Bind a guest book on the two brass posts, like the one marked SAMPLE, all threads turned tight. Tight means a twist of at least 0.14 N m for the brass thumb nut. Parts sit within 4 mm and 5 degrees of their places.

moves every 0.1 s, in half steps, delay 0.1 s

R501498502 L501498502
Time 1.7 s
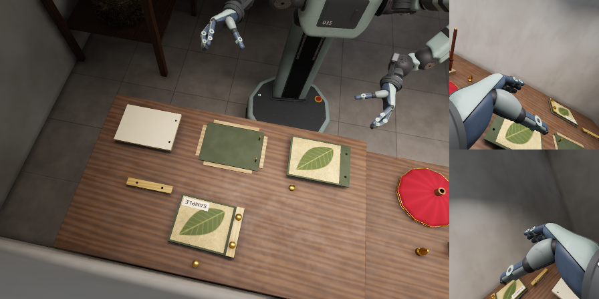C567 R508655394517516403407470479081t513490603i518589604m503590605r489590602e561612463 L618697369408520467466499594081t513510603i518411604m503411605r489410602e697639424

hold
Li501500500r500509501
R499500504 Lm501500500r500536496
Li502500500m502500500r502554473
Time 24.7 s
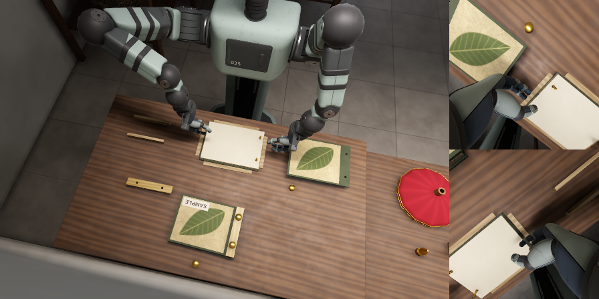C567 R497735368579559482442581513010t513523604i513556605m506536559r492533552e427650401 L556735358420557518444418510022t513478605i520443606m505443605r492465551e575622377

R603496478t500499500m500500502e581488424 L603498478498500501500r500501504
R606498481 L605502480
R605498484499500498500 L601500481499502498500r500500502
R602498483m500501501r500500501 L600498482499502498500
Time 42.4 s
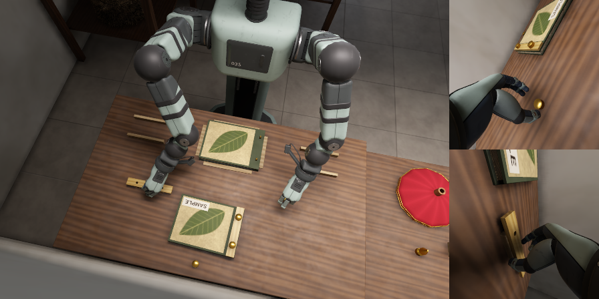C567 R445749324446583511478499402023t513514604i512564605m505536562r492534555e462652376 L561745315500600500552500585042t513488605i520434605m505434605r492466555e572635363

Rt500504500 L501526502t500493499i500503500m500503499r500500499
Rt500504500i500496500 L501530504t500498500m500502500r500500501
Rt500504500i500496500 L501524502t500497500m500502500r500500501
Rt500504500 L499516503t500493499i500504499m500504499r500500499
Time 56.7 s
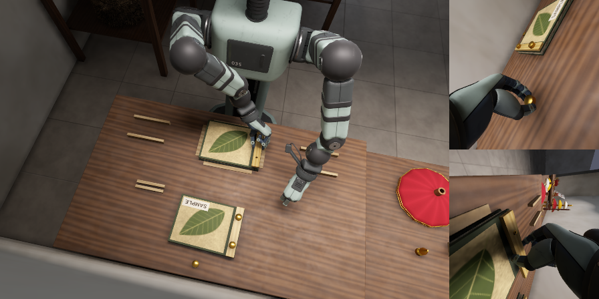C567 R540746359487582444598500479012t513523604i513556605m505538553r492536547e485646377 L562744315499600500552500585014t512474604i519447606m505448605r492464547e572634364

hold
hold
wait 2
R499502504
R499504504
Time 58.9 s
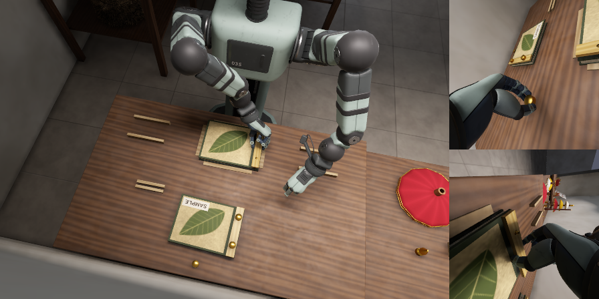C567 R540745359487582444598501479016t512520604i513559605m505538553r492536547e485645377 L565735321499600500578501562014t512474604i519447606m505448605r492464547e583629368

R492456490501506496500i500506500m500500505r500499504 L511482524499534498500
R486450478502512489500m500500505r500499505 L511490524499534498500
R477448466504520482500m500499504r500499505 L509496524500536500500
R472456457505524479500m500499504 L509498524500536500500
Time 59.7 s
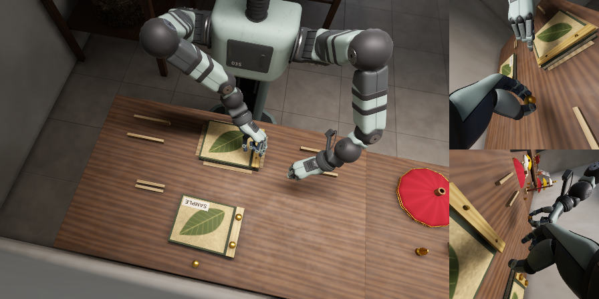C567 R531730345492587452586481453026t512513604i513567605m505537562r492534555e464640383 L570732331499600500599501513014t512474604i519447606m505448605r492464547e589630367

R470498451506526476500e451532492 L509500524500536500500
R470500451506528476500e459530493 L509498524499536498500
R469498449506528476500e464528496 L511498524499536498500
R467498450507526478500e467526497 L511498524500536500500
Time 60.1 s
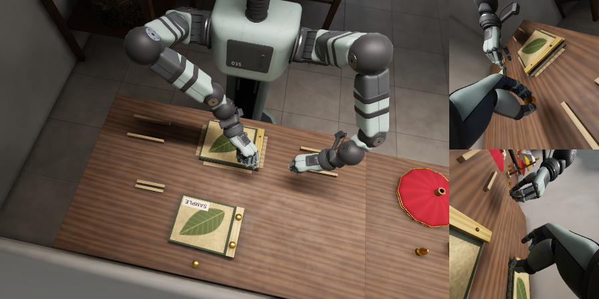C567 R525729333499591458570470435026t512513604i513567605m505537562r492534556e455646382 L572732336499600500599501486014t512474604i519447606m505448605r492464547e588631366

R470498451507526478500e471526497 L509498524500534500500
R470498451505528477500 L508500523500530500500
R470498451505528477500 L507500519500526500500
R470498451506528476500 L505498513500518500500
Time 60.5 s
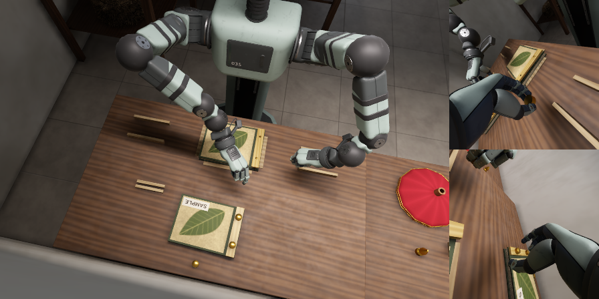C567 R517729321508592462546463420026t512513604i513567605m505537562r492534556e449651381 L574732341499600500592501460014t512474604i519447606m505448605r492464547e586632365

R470500451506528476500 L503498509502512499500
R470498451506526476500
R470498451506526476500 Lt501487496i499509497
R468498452505528477500
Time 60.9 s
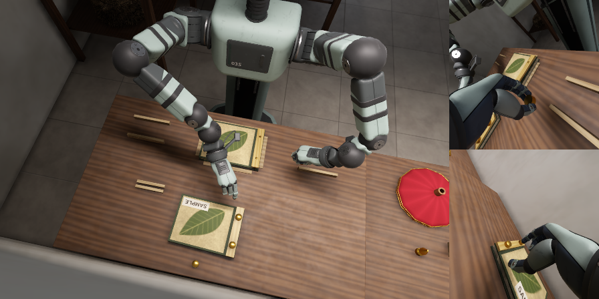C567 R512729311516592464525461411026t512513604i513567605m505537562r492534556e447655380 L575732341499600501589501455014t512474604i519447606m505448605r492464547e586632364

R468498452505528479500
R470498451507526478500
R472498451506526476500e497528491
R470498451506528476500e497530491
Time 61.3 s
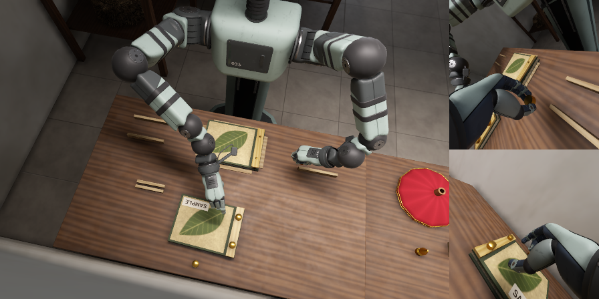C567 R505729300525590465500463407026t512513604i513567605m505537562r492534556e446660379 L575732341499600501589501455014t512474604i519447605m505448605r492464547e586632364

R468500452505528477500
R470500451505528477500
R471500453507526478500
R471504453507526478500
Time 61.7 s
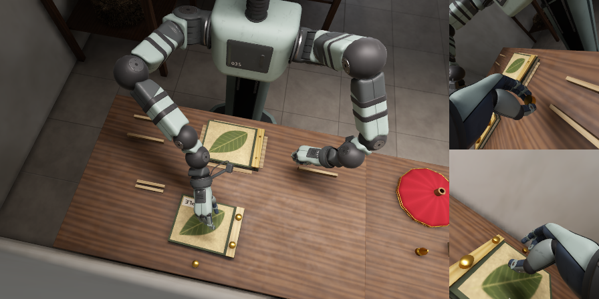C567 R498729288533587462474470408026t512513604i513567605m505537562r492534556e447666377 L575732341499600501589501455014t512474604i519447605m505448605r492464547e586632364

R471510453505528477500
R471520453505528477500
R471528453507526478500
R471532455507526478500
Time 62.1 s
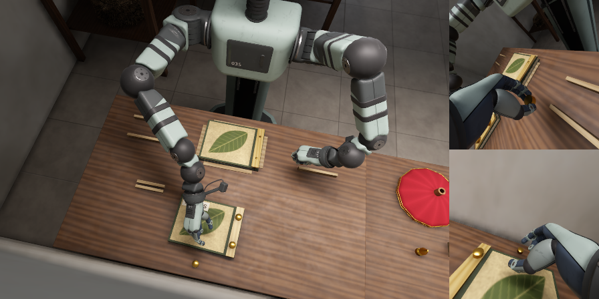C567 R492733277540582459451481415026t512513604i513567605m505537562r492534556e451673373 L575732341499600501589501455014t512474604i519447605m505448605r492464547e586632364

R471534455505526477500
R474534456505526479500
R475532460504524482500
R482524473504516486500
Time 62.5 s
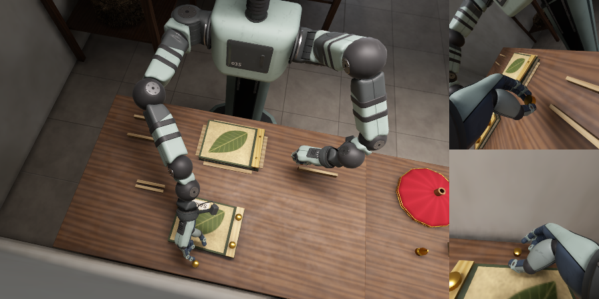C567 R486741267545577455434495425026t512513604i513567605m505537562r492534556e459683369 L575732341499600501589501455014t512474604i519447605m505448605r492464547e586632364

R488514483503510490500
R494504494501506496500
hold
R498498505
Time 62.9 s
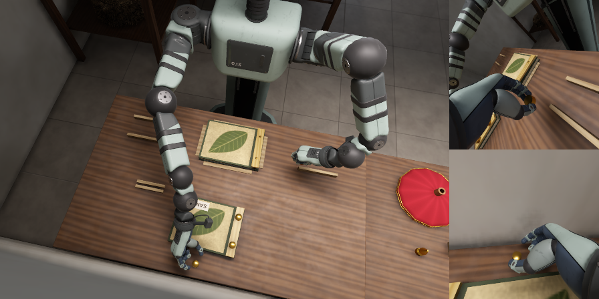C567 R484743263546575453429500430026t512513604i513567605m505537562r492534556e462686369 L575732341499600501589501455014t512474604i519447605m505448605r492464547e586632364

hold
R499500503t501502500i500498500
R500504500t501505500i500495500
R499510498
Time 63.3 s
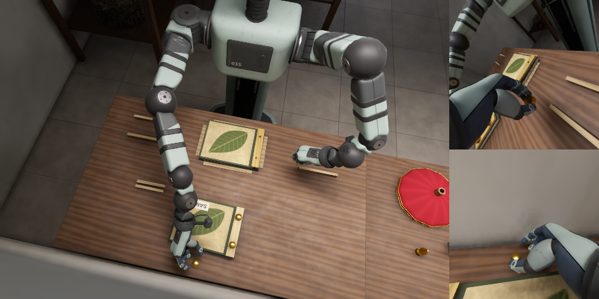C567 R484744263546575453429500430024t513514604i513565605m505537562r492534556e463686368 L575732341499600501589501455014t512474604i519447605m505448605r492464547e586632364

R498518494t500503500i500498500
R498524494t500507499i501493499m500500498r500500498
R497526499t500499500i500500501m500500501r500499500
R498522501t500504500i500495500m500500499
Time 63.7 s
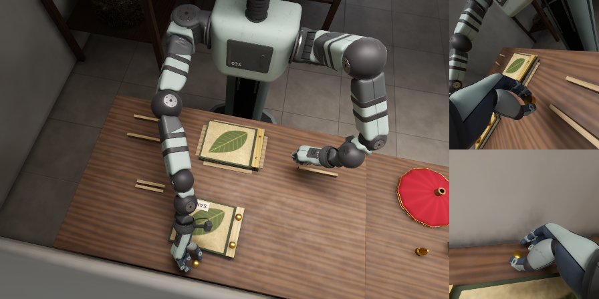C567 R484749261546575453429500430016t513519604i513560605m505537561r492534555e468691368 L575732341499600501589501455014t512474604i519447605m505448605r492464547e586632364

R499516503t500498501i500502501m500500501r500500501
R499510504i500501500
hold
R498504505
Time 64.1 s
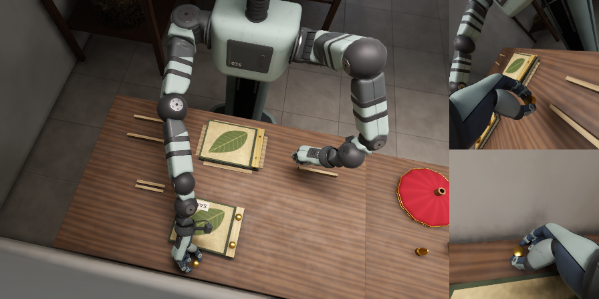C567 R483752261546575453429499430017t513519605i513560606m505536562r492534556e470694368 L575732341499600501589501455014t512474604i519447605m505448605r492464547e586632364

hold
Rt499499500
Rt498499500i499501500
R500502506500500500500
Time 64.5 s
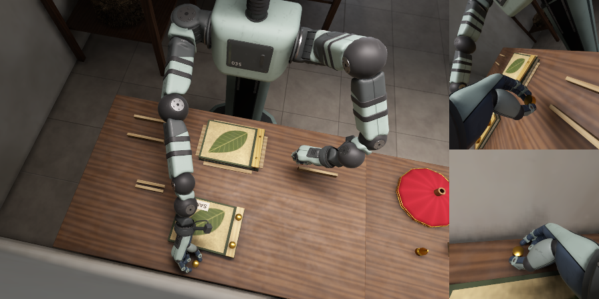C567 R483752261546575452429499430018t514518605i513560605m505536562r492534556e470694368 L575732342499600501589501455014t512474604i519447605m505448605r492464547e586632364

Ri499502500
hold
Rt498502500i499499500
Rt499505500i500495500
R500502506
Rt499506500i500494500
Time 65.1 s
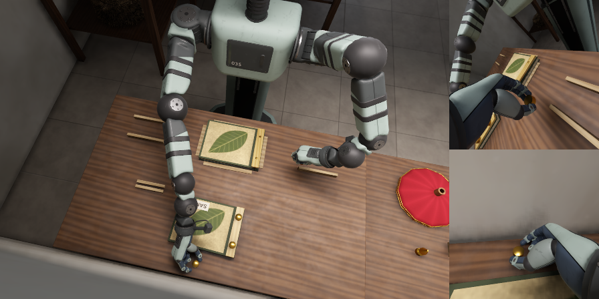C567 R483752261546575452429499430016t513520605i513560606m505536562r492534556e469694368 L575732342499600501589501455014t512474604i519447605m505448605r492464547e586632364

Rt499505500i500494500
Rt499505500i500494500
Rt499506500i500493500
Rt499504499i500495499
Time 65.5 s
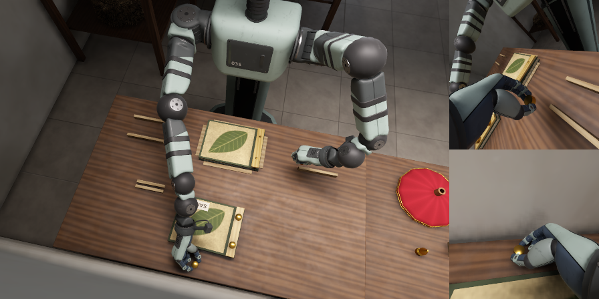C567 R483752261546575452429499430009t513524605i513555606m505537562r492534556e469694368 L575732342499600501589501455014t512474604i519447605m505448605r492464547e586632364

R500502506t500509497i501490497m500500499r500500499
R500498506t500514495i502485494m500500497r500500497
R500492506t501515495i503484494
R498482507t501513496i502487496m500500497
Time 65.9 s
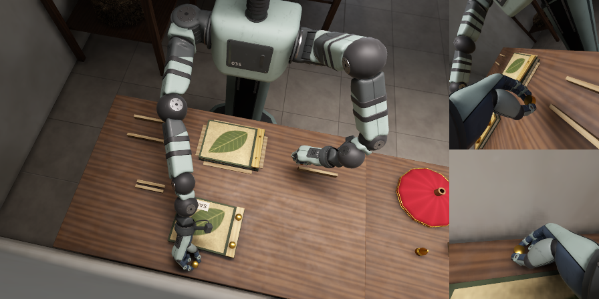C567 R484752261546575453429499430007t513525605i513553605m505537560r492534553e469693368 L575732341499600501589501455014t512474604i519447605m505448605r492464547e586632364

R498472507t501509498i501493498m500500497r500500498
R499462509t500507498i500494498r500500498 L499498504497500499500
R502460512m500500497r500500498
R500472511r500500498 L499498503500500500500
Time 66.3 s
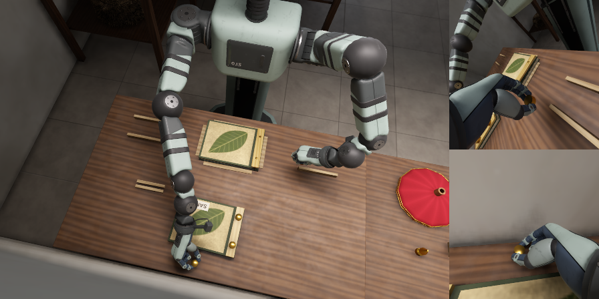C567 R484746262546575452429499430008t513525605i513554605m506537557r492534551e464687368 L575732342499600500589501455014t512474604i519447605m505448605r492464547e585632364

Rt501507498m500500498
R499498503
Rr500501499
R499498504
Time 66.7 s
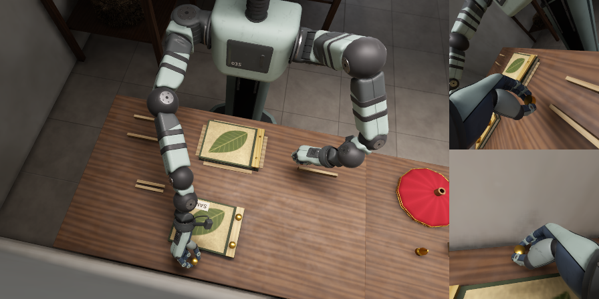C567 R484744262546575453429499430008t513525604i513554605m506537555r492534550e464686368 L575732341499600500589501455014t512474604i519447605m505448605r492464547e586632364

R502490512500498500500
R507480521500496500500
R518470534500492500500e463480509
R526460548500488500500
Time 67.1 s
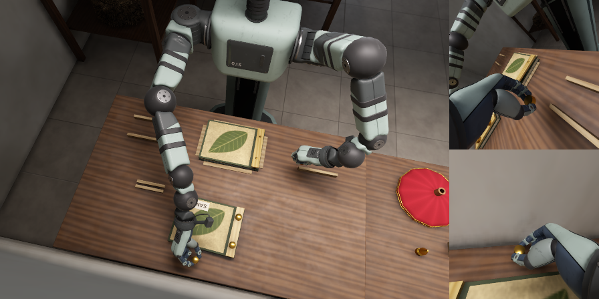C567 R485741265547575454430499428008t513525604i513554605m506537555r492535549e458683370 L575732341499600500589501455014t512474604i519447605m505448605r492464547e586632364

R534458564500484500500
R541462574500482500500t501508498
R548474581500480500500t501510498i502491498m500501499r500501499 Lt502487496
R549486584500478500500t501511497i502490497
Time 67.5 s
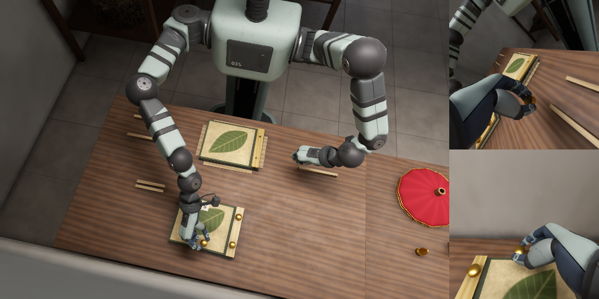C567 R494733279552575459439499421008t513525604i513554605m506537555r492535549e447675375 L575732342499600500589501455014t512474604i519447605m505448605r492464547e586632364

R550494588500478500500t501512497i502488497m500501498r500501498
R551498590502478499500t501513496i502486496
R553500589502476499500t501512496i501488496e476498515
R553500589500476500500t501510497i501490497
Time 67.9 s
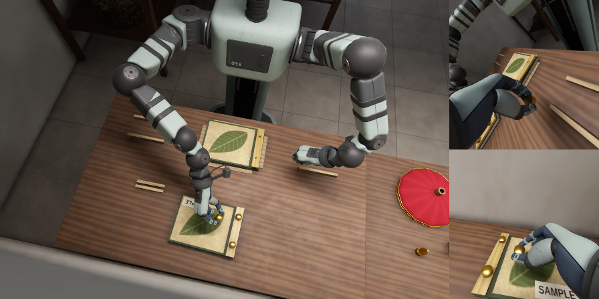C567 R506732298558575469453499412008t513525605i513553606m506538553r492536547e440672379 L575732341499600500589501455014t513474604i519447605m505448605r492464547e586632364

R553500589499478498500t500507498i500494498
R553498589499478498500m500500501r500500501
R552498588500478500500
R552500588502476499500i501493498
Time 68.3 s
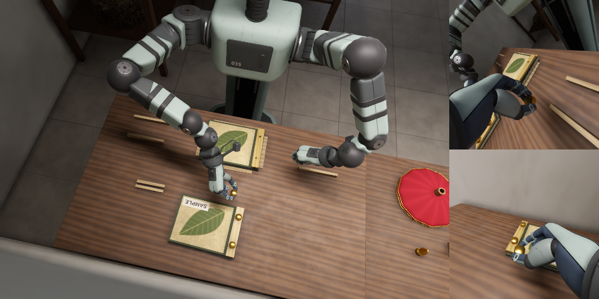C567 R518732317563575479469499405008t513525604i513554605m506538553r492536547e438670380 L575732341499600500589501455014t513474604i519447605m505448605r492464547e586632364

R552502588502478499500e505504496
R548504583500480500500e508508493
R544512576500480500500e511514490
R539518567500482500500
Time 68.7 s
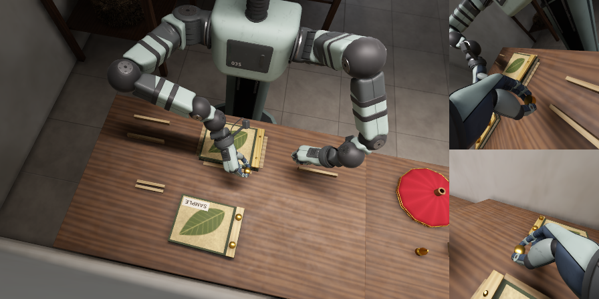C567 R529734335565575489484499401008t513525604i513554605m506538554r492536548e440671379 L575732341499600500589501455014t513474604i519447605m505448605r492464547e586632364

R532520554500486500500
R523520541500490500500
R516518528500492500500
R509512518
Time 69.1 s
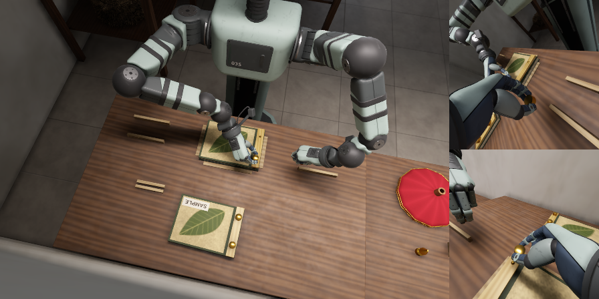C567 R536738346566575496494499400008t513525604i513554605m506538554r492536548e442675377 L575732341499600500589501455014t513474604i519447605m505448605r492464547e586632364

R503504509
hold
hold
hold
R500502500
